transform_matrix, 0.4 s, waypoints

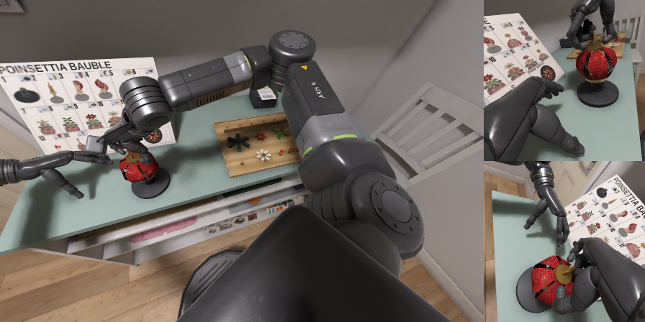R 485 -34 935, 0 8 -100, 90 44 4, 30, tips 16 16 107, 16 78 107, 6 44 74, -10 41 65, -21 40 58. L 563 85 861, -37 -39 -84, -31 91 -29, 96, tips 15 12 123, 21 -106 124, 4 -106 125, -13 -107 122, -28 -104 102. Base. Head -43 49. Camera 100 -53 1309, 40 -44 -80, -67 -74 7
right matrix: -0.443 0.897 0.004 0.485 0.894 0.441 0.085 -0.034 0.074 0.041 -0.996 0.935; gripper: 0.030; thumb: 0.016 0.016 0.107; index: 0.016 0.078 0.107; middle: 0.006 0.044 0.074; ring: -0.010 0.041 0.065; little: -0.021 0.040 0.058
left matrix: -0.879 -0.306 -0.365 0.563 -0.154 0.907 -0.391 0.085 0.451 -0.288 -0.845 0.861; gripper: 0.096; thumb: 0.015 0.012 0.123; index: 0.021 -0.106 0.124; middle: 0.004 -0.106 0.125; ring: -0.013 -0.107 0.122; little: -0.028 -0.104 0.102
base: 0.000 0.000 0.000
head: -0.742 0.855

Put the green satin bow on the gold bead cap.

right matrix: -0.442 0.897 0.004 0.484 0.894 0.441 0.085 -0.035 0.074 0.041 -0.996 0.937; thumb: 0.015 0.016 0.107; middle: 0.007 0.044 0.074; ring: -0.010 0.040 0.066; little: -0.022 0.039 0.059
left matrix: -0.879 -0.306 -0.365 0.563 -0.154 0.908 -0.390 0.085 0.451 -0.287 -0.845 0.861
